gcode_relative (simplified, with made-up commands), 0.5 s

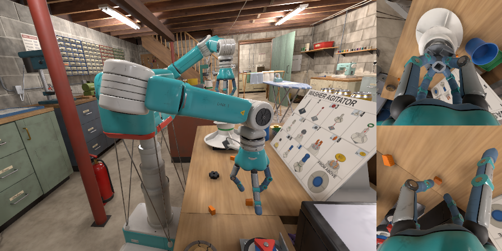R 509 -386 56, 1 0 -100, 100 8 1, 31, tips 0 -22 123, 90 0 114, 0 22 123, -95 0 110. L 430 29 255, -1 0 -100, 5 100 0, 20, tips 0 16 123, 17 0 123, 0 -18 123, -17 0 122. Base. Camera 455 -812 380, -24 92 -30, 97 23 -8

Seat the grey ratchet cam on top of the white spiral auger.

T1 G91 G1 X0.0 Y0.0 Z0.0 A0.0 B0.0 C0.0 S31.4
T2 G91 G1 X-0.2 Y0.5 Z-11.8 A0.0 B0.0 C0.0 S5.1
